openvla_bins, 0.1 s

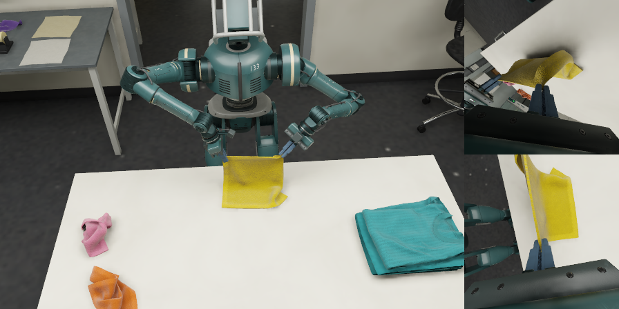R -29 16 1837, 38 64 67, 3 71 -70, 3. L 204 -3 1831, -63 71 32, 71 69 -15, 3. Base. Camera 2281, -4 -70 -71

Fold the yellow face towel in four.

128 128 129 128 128 128 0 128 128 130 128 128 128 2 128 128 128
